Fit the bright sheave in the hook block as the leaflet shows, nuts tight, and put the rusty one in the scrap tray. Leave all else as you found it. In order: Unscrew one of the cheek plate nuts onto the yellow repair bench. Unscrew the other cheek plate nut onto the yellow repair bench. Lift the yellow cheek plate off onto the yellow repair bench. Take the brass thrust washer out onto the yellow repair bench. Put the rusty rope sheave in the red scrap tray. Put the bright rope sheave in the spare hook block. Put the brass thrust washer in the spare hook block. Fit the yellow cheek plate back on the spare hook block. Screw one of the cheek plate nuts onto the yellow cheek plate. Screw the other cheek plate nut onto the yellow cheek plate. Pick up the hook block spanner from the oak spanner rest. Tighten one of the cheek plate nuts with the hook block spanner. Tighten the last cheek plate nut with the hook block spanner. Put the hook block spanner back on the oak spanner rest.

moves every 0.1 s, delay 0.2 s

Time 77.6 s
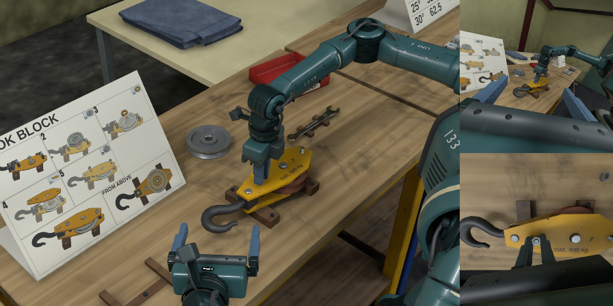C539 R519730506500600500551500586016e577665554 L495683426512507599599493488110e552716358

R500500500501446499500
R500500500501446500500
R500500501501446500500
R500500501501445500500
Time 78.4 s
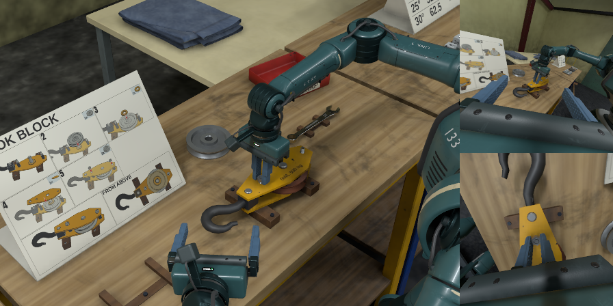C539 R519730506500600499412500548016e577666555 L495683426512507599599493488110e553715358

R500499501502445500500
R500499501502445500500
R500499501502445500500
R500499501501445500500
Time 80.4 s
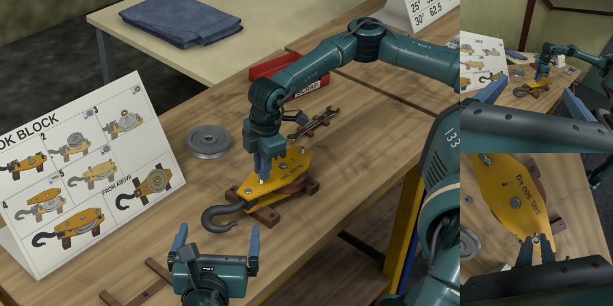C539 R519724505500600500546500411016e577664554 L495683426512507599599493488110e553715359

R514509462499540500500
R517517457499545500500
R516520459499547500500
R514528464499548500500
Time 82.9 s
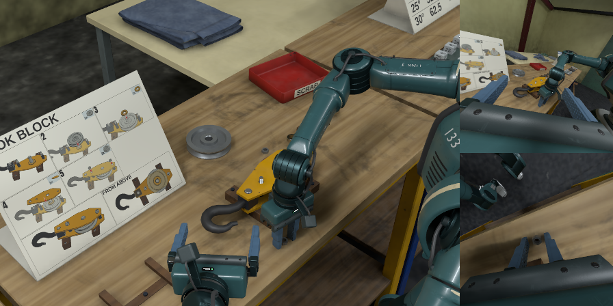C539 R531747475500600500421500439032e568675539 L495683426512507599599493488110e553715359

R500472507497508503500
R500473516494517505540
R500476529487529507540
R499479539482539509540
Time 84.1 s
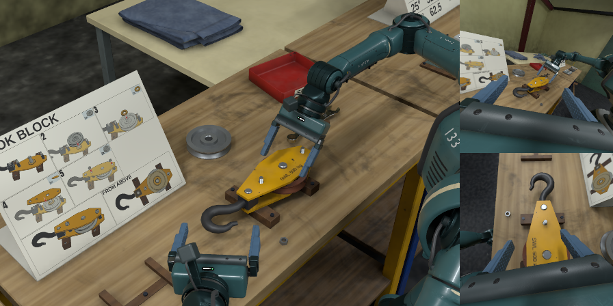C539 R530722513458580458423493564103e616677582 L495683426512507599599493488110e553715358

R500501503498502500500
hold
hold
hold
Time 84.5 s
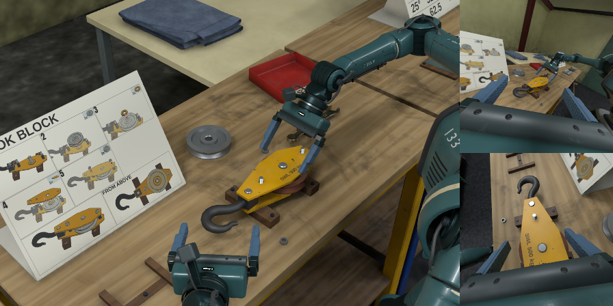C539 R530724516454576455430500571110e619678583 L495683426512507599599493488110e553715358

R497506499500499500500
R494511499500497500500
R494514499
R496514499501498500500
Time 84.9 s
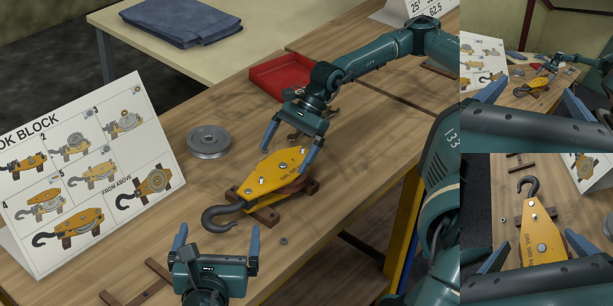C539 R529725516455576454429500570110e617679582 L495683426512507599599493488110e553715358

R498511499
R499506499
R500503500
hold
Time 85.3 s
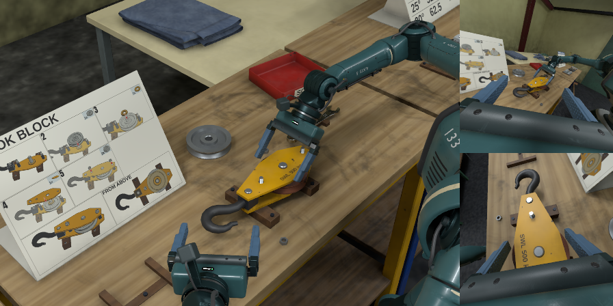C539 R528730515456577454427499568110e616681581 L495683426512507599599493488110e553715358

hold
R500500500500500500460
R500500500500500500460
R500500500500500500460
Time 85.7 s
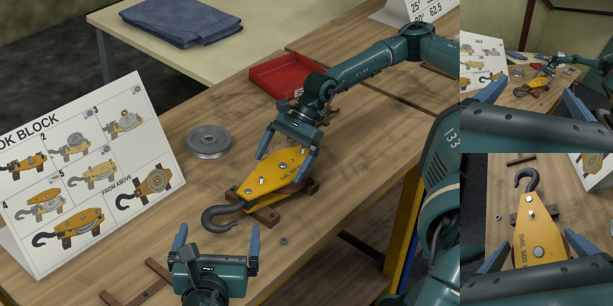C539 R528731515456577454427499569110e616681581 L495683426512507599599493488110e553715358

R500500500500500500460
R500500500500500500490
R500500500500500500490
R500500500500500500490
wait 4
R500496500
R500491500
R499481500
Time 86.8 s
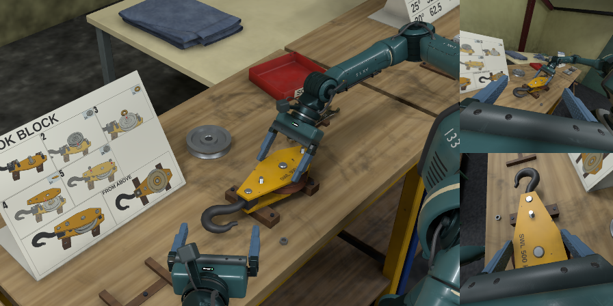C539 R528731515456577454427499569096e616681581 L495683426512507599599493488110e553715358

R498473503499502501500
R496477513499505501500
R494482526500509501500
R491491538500514501500
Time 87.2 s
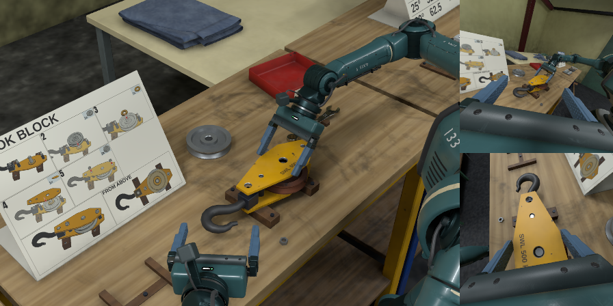C539 R527723518455577455430500571096e617678582 L495683426512507599599493488110e553715358

R489498545499517501500
R489503549499518501500
R489503550500518501500e511496503
R489502551501518500500
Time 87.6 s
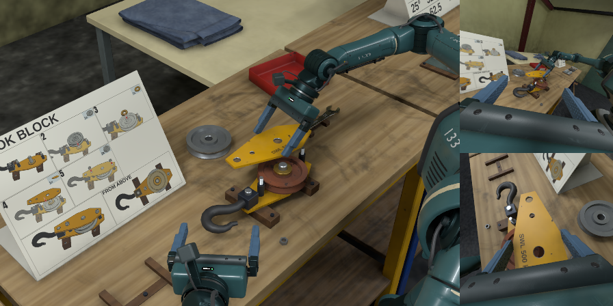C539 R523722534446577465446500584096e622677584 L495683426512507599599493488110e553715358

R489501551500519500500
R490503550500519501500
R490503550501518501500
R491504548500518500500
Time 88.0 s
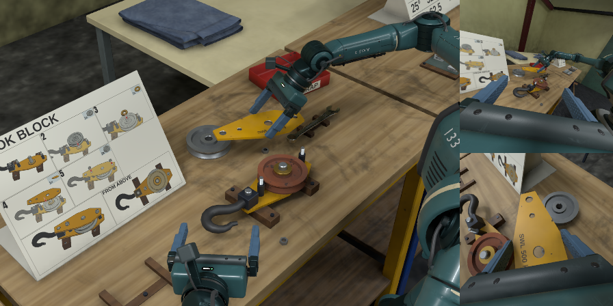C539 R517724556439577482472500596096e625676584 L495683426512507599599493488110e553715358

R491507545500518501500
R492517540501518501500
R494526532501518500500
R497531523500515500500
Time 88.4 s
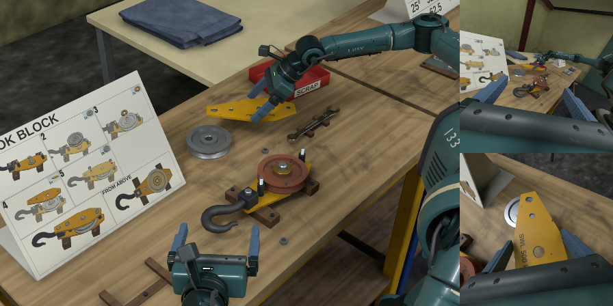C539 R512729577436577500500500600096e622678584 L495683426512507599599493488110e553715358

R498529515500511501500e491509496
R500523508500507501500
R500515502
R501509499
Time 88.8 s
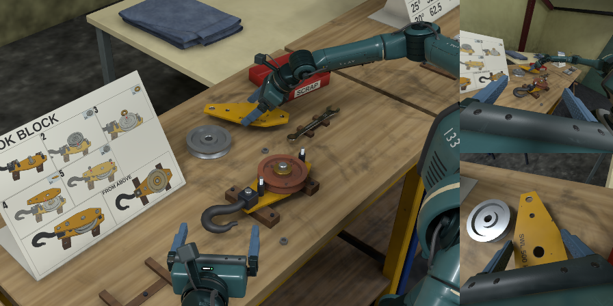C539 R511743587437577514522500598096e619683582 L495683426512507599599493488110e553715359

R500504498501500500500
hold
hold
R501498500
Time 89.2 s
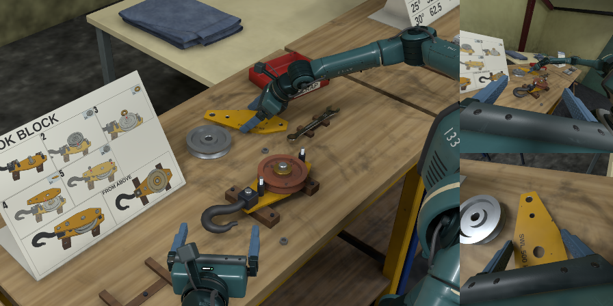C539 R510747587438577515523499597096e618684581 L495683426512507599599493488110e553715359

hold
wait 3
R502497500
hold
hold
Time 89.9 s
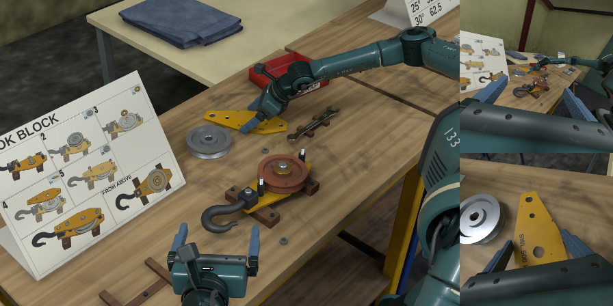C539 R511747587438577515523500597096e618684581 L494683426512507599599493488110e553715359

hold
R499499499500500500515
hold
hold
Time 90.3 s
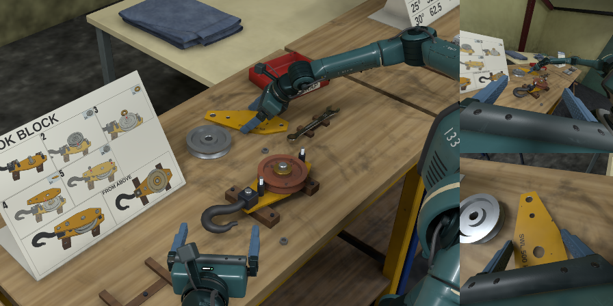C539 R510747587438577515523500597100e618684581 L495683426512507599599493488110e553715359

hold
hold
R501497500
R501491500
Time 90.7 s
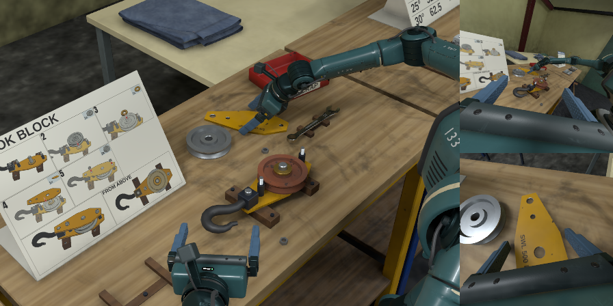C539 R511747587438577515523499597110e618684581 L495683426512507599599493488110e553715359

R501483497
R503479490500500500460
R507479477500500500460
R511483466499500499460
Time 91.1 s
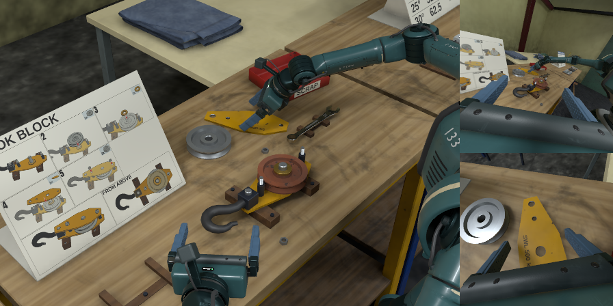C539 R511740585438577515523499597109e620682582 L495683426512507599599493488110e553715359

R512485458499500498460
R513485455499500498500
R514485453499500498500e499494501
R515486453499500498500e495494500
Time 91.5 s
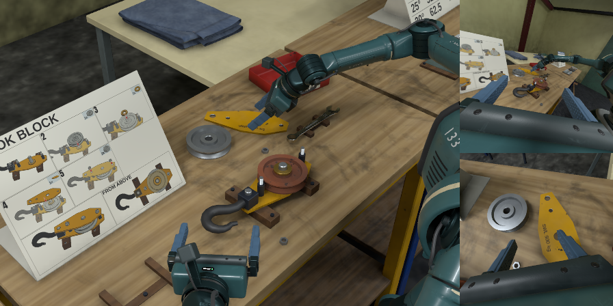C539 R517732568439578515523499597072e622680583 L495683426513507599599493488110e553715359

R515487453499499498500e493496499
R514486453499499498500
R514485453499500498500
R514486453499500498500
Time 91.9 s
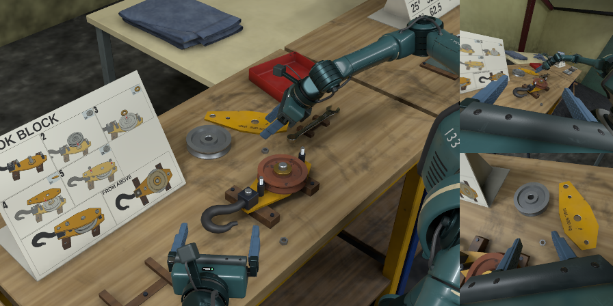C539 R525725545441580514523500597060e619678583 L495683426513507599599493488110e553715359

R514488454500500498500
R514492455500500498500
R511500463499500498500e477500490
R508507474
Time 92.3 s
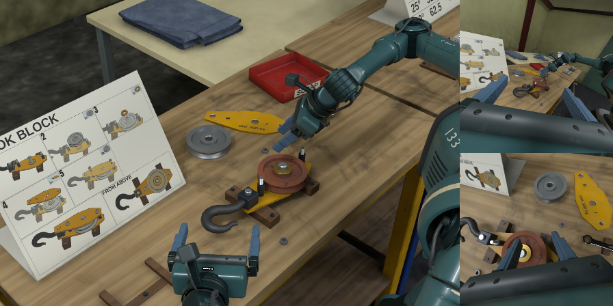C539 R531720528443581514523499597060e609679579 L495683426512507599599493488110e553715359

R505507485
R503504492
R501502498
hold
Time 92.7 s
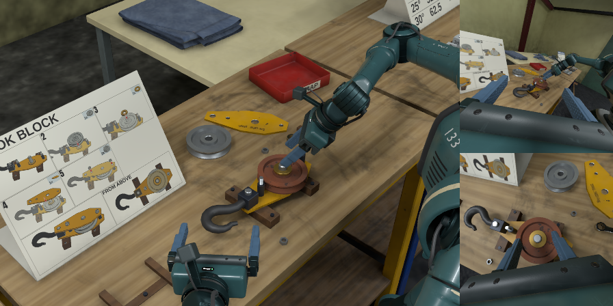C539 R533723520444582513523500597060e604680577 L495683426512507599599493488110e553715359

hold
hold
R499504500
R497508501
R495513501501499499500
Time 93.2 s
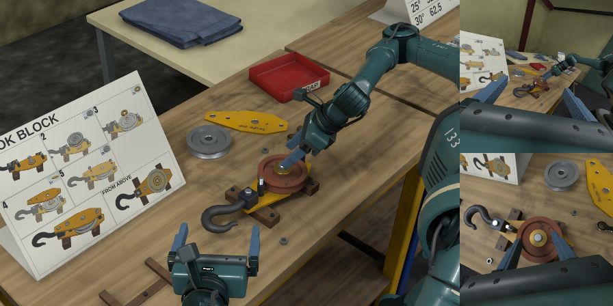C539 R533723520444582513523500597060e604680577 L495683426512507599599493488110e553715358

R494516501
R495516502
R497514502
R498509501
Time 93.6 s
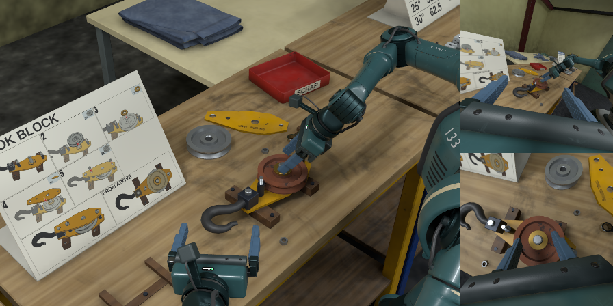C539 R531730520445582513522499598060e604683576 L495683426512507599599493488110e553715358

R499505500
hold
hold
R500500500500500500460
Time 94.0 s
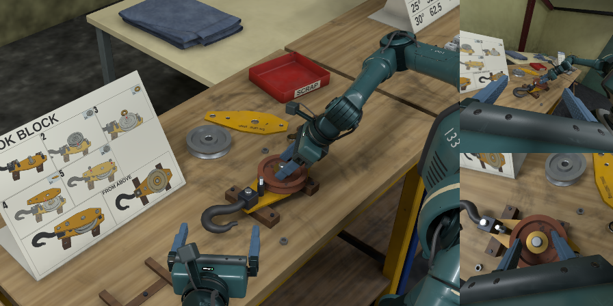C539 R530733520444582513522499598060e604684575 L495683426512507599599493488110e553715359

R500500500500500500460
R500500500500500500460
R500500500500500500460
R499500500500500500490
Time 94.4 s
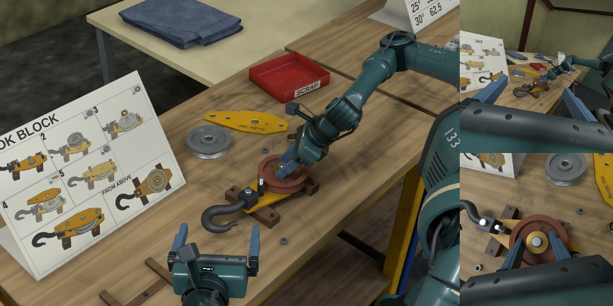C539 R530733520444582513522499598044e604684575 L495683426512507599599493488110e553715359

R499501500500500500490
R499501500500500500490
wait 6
R499497500
R499492500
R500483499
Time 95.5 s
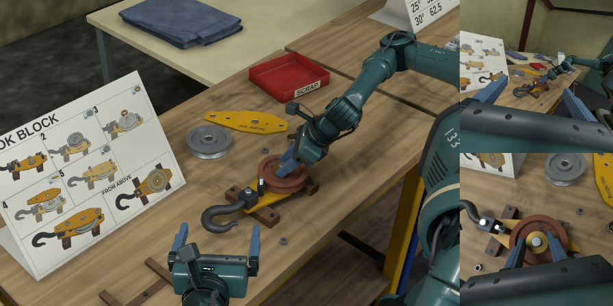C539 R530732520445582513522499598043e604684575 L495683426512507599599493488110e553715358

R501478497500501501500
R506482489500502500500
R512488481500504500500e486494494
R519497471500506500500
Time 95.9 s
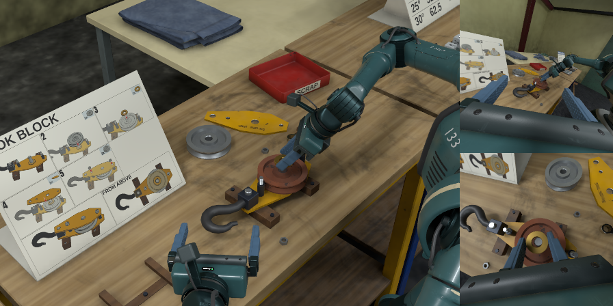C539 R532725519445582514524499597043e602681575 L495683426512507599599493488110e553715359

R524505463500507499500
R526510459500508499500
R525513461500508500500e465504467
R520523471501508500500e469495470
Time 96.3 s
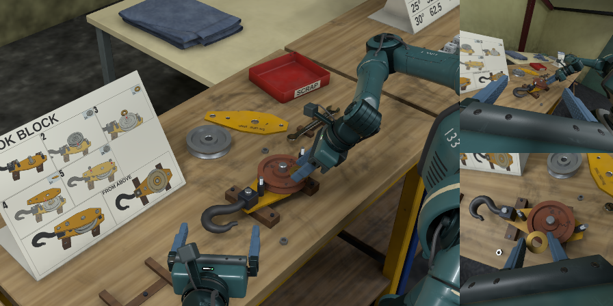C539 R541725504447582520534499594043e590685566 L495683426512507599599493488110e553715358

R513532483501508500500e478496477
R506536494500507500500e487498485
R503535500499505500500e491495489
R501526501499503500500e496500495
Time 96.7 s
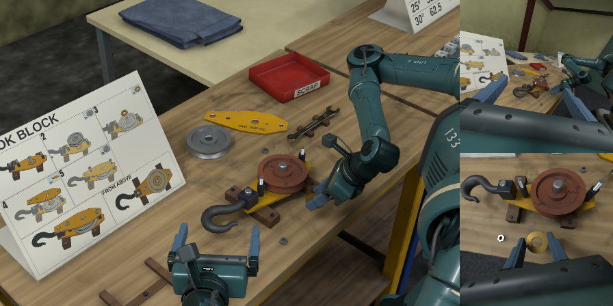C539 R548738495449582527544499590043e580683555 L495683426512507599599493488110e553715358

R500517501e499504496
R500511500500500499500e500505498
R500506500
hold
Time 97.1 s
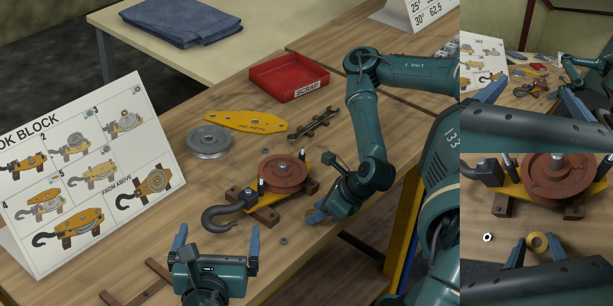C539 R548747495450582527547499588043e578684554 L495683426512507599599493488110e553715359

hold
R501503500501500499510
R501501500501500499517
R500501499
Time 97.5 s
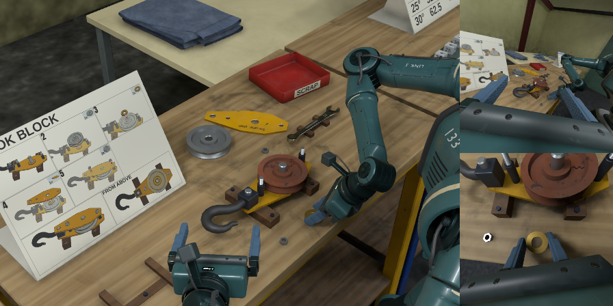C539 R548747495449582528547499588048e579684554 L495683426512507599599493488110e553715359

hold
hold
R499500500
R499497500
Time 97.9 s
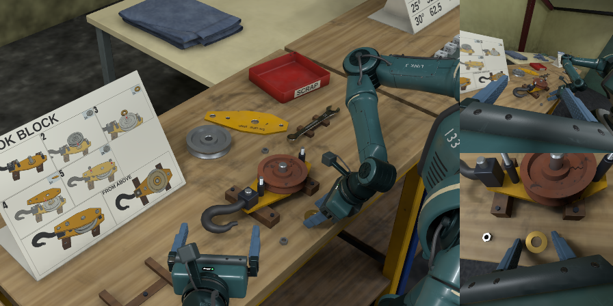C539 R548747495450582528547499588060e578684554 L495683426512507599599493488110e553716358

R499492500500500499500
R500483500
R499476501500500500500
R496474505500500501500
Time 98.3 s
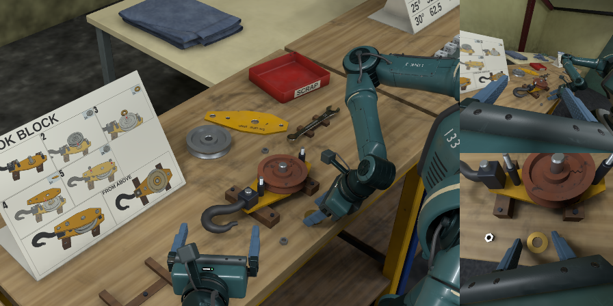C539 R548741495450582528547499588060e578682554 L495683426512507599599493488110e553715358

R492474513501500502500
R486476525502500504500
R479478535503500506500
R477480539503500506500e523479526
